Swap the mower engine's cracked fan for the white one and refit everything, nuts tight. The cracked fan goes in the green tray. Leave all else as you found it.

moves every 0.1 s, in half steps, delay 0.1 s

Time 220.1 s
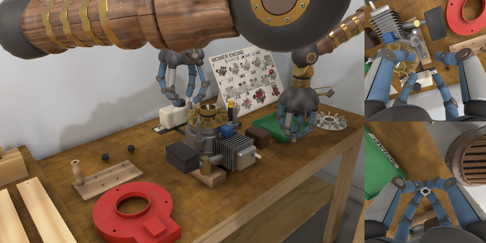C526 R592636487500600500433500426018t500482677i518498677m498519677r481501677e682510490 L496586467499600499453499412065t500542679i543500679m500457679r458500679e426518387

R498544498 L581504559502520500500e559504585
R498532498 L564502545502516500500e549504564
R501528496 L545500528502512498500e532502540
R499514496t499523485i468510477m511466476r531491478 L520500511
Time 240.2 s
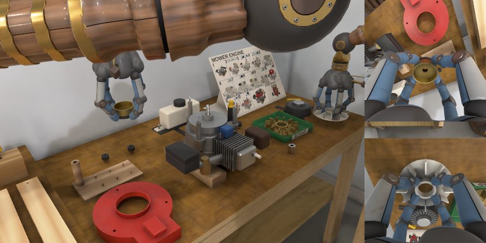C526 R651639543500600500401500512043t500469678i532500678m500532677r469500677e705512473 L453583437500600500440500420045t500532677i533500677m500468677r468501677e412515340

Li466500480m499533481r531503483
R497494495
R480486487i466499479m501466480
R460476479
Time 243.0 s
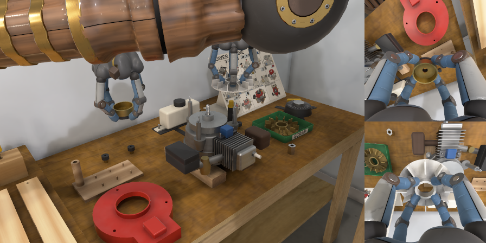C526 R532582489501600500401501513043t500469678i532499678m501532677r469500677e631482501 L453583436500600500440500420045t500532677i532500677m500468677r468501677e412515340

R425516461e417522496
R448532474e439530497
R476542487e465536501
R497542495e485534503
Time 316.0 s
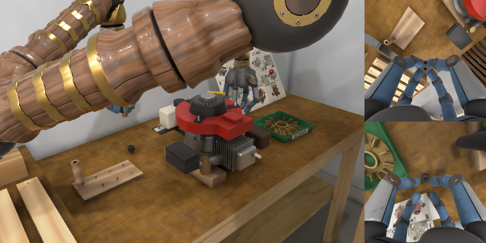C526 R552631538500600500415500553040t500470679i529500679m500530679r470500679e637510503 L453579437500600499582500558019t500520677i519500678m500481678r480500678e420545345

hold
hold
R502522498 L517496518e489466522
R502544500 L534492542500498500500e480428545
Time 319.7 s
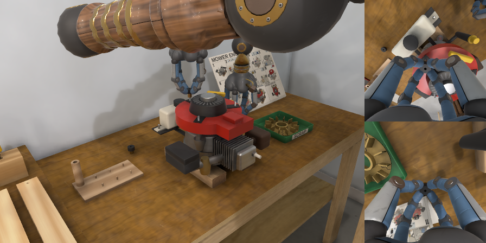C526 R552636538500600500415500552020t500480677i520500677m500520678r480500677e636514502 L499592499500600500577500564019t500520677i519500678m500481678r480500678e444524410

hold
L500508498
L500514498500506500500
L499510496500538500500e503496505
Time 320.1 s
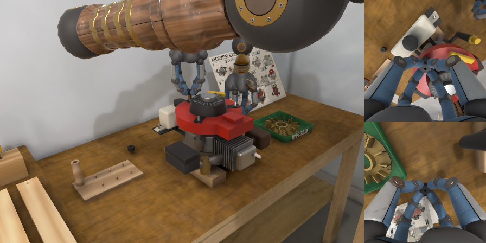C526 R552636538500600500415500552020t500480677i520500677m500520678r480499677e636514502 L499594499500600499577500563019t500520677i519500678m500481678r480500678e444525410

L498500498502572500500e501488504
L498500498500586500500
L498500498500588500500e505492507
L498500498500588500500e503486507
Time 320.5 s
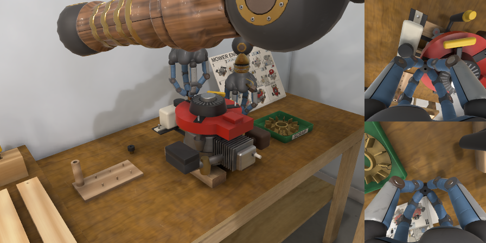C526 R552636538500600500415500552020t500480677i520500677m500520678r480499677e636514502 L499594499500600499599500515019t500520677i519500678m500481678r480500678e444524410

L498500498500588500500
L498500498500588500500e503492505
L498500498500586500500
L498500498500586500500e503492505
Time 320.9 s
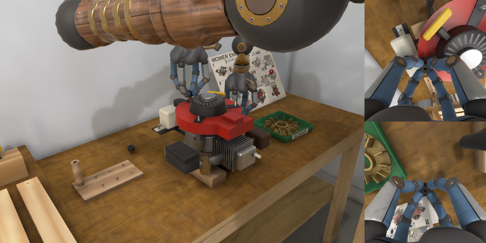C526 R552636538500600500415500553020t500480677i520500677m500520678r480499677e636514502 L499594499500600500586500450019t500520677i519500678m500481678r480500678e444521411

L498500498500588500500
L498500498500588500500e503492505
L498500498500588500500
L498500498500588500500e503492505
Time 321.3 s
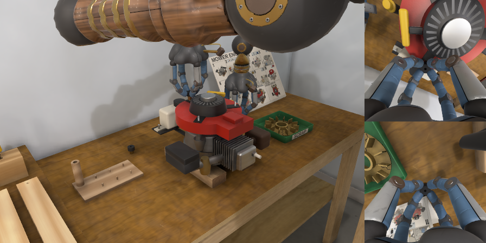C526 R552636538500600500415500552020t500480677i520500677m500520678r480499677e636514502 L499594499500600500536500407019t500520677i519500678m500481678r480500678e443518411

L498500498500588500500
Ri467503476m498466475r531497479 L498500498500588500500e503490505
L498500498500588500500
L498500498502588500500
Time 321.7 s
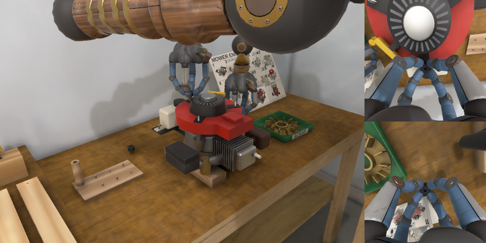C526 R552636538500600500415500552020t500480677i520500677m500520678r480499677e636514502 L499594499500600500469500405019t500520677i519500678m500481678r480500678e443516411

L498500498502586500500e502494502
L498500498500586500500
L498500498500588502500
L498500498500588500500e505498505
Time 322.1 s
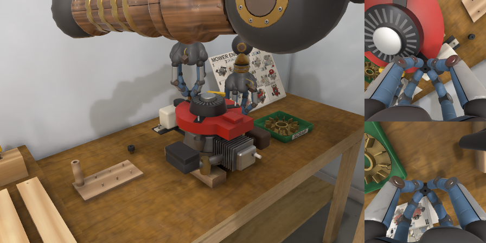C526 R552636538500600500415500552020t500480677i520500677m500520678r480499677e636514502 L499595499500600500416500445019t500519677i519500678m500481678r480500678e443515411

L498500498500588500500
L498500498502588500500e503494505
L498500498502588500500
L498500498502588500500
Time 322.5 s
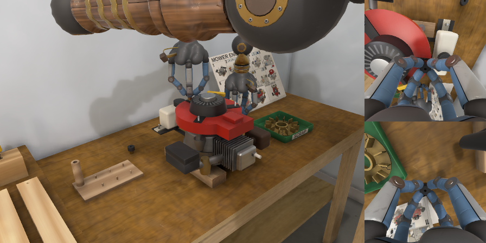C526 R552636538500600500415500552020t500480677i520500677m500520678r480499677e636514502 L499595499500600500401500510019t500519677i519500678m500481678r480500678e443513411

L498500498500588500500e505498505
L498500498500588500500
L498500498502588500500e505500505
L498500498502588500500
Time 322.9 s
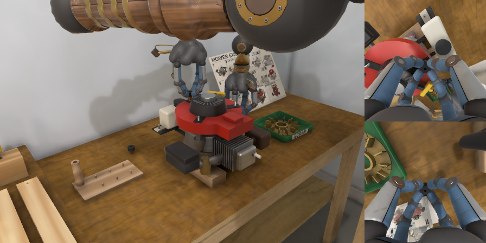C526 R552636538500600500415500553020t500480677i520500677m500520678r480499677e636514502 L499595499500600500429500571019t500519677i519500678m500481678r480500678e443512411

L498500498500588500500e507498508
L498500498500586500500
L498500498500586500500e505502505
L498500498500588500500
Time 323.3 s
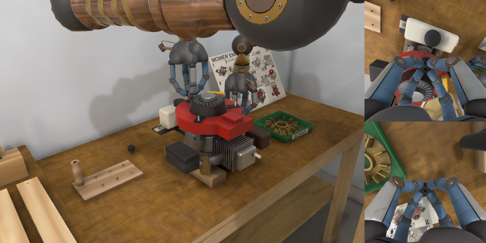C526 R552636538500600500415500552020t500480677i520500677m500520678r480499677e636514502 L499595499500600500489500599019t500519677i519500678m500481678r480500678e443511412

L498500498502582500500i465501475m500533477r534500476e502498502
L498500498502550498500
hold
L498500498500502500500
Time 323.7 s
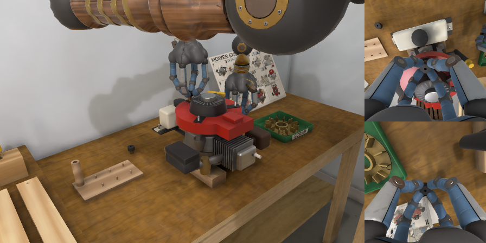C526 R552636538500600500415500552020t500480677i520500677m500520678r480499677e636514502 L499595499500600500536500593019t500519677i519500678m500481678r480500678e443510412

hold
Lt500482489i473500482m500525484r527501483
L498500498500498500500t500494497i490500495m500509495r510500495
L498498498500490500500t500501500i501500500m500499500r499500500
Rm499466475r530497480 L498490498500456500500t500501500m500499500r499500500
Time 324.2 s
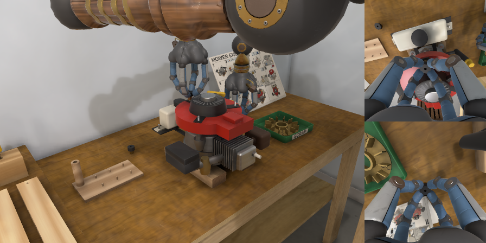C526 R552636538500600500415500552020t500480677i520500677m500520678r480499677e636514502 L499595499500600500537500593020t500520677i519500678m500480678r480500678e443510412

L498482498500424500500t500502500i501500500m500499500r499500500e503498503
L500484498500410500500t500502499i502500499m500499499r499500499e505494505
L501492496500408500500t500503499i503500499m500498499r498501499e503502503
L501498496500408500500t500501500i503500500e505508505
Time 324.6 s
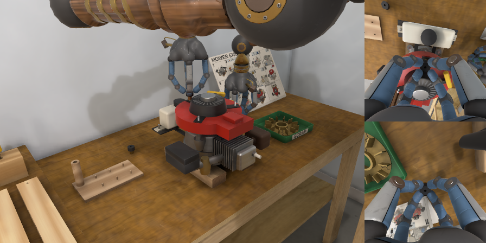C526 R551636538500600500415500552020t500480677i520500677m500520678r480499677e636513502 L499592499500600500488500599025t500523678i521501678m500478678r477499678e443509412

L500498498502408500500t500501501i504500501m500496501r497500501
L500500498500408500500t500502501e505506505
L499498496500410500500i503499501m500497501r498500501
L501496496500410500500
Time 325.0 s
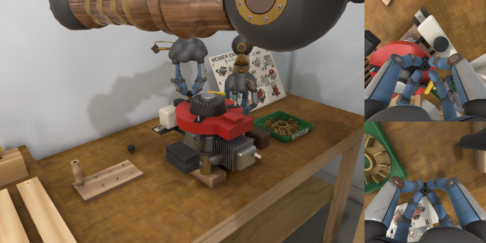C526 R552636538500600500415500552020t500480677i520500677m500520678r480499677e636514502 L499592499500600500426500567031t500525678i525501678m500475678r475500678e443510411

L501498496500408500500t500501501e505504505
L500500498500408500500t500501501i501500500r499500500
L500498498500408500500
L500498498500408500500e503506503
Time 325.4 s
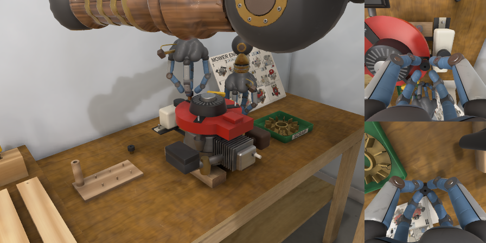C526 R552636538500600500415500552020t500480677i520500677m500520678r480499677e636514502 L499592499500600500400500503034t500527679i527500679m500473679r474500679e443511411

L498498498500410500500
L499498496500410500500
L501498496500408500500e505510503
L501500496500408500500
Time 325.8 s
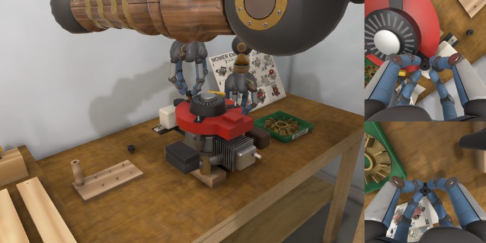C526 R552636538500600500415500553020t500480677i520500677m500520678r480499677e636514502 L499592499499600500422500438034t500527679i527500679m500473679r473500679e443513411

L500500498500408500500e505508503
L498500498500408500500
L498498498500410500500e503508503
L501498496502410500500
